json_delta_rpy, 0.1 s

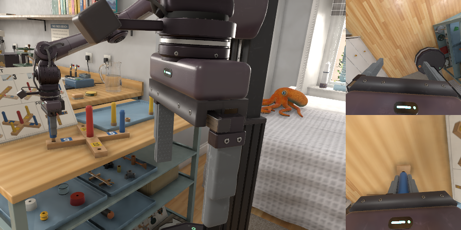R 526 -263 66, 0 0 -100, 23 -97 0, 22. L 375 520 283, 0 1 -100, 0 -100 -1, 110. Base. Camera 487 731 419, -39 -87 -29, -92 39 6

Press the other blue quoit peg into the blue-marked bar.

{"right": {"position": {"x": 0.7, "y": -0.3, "z": -2.0}, "grip": 0.00}}
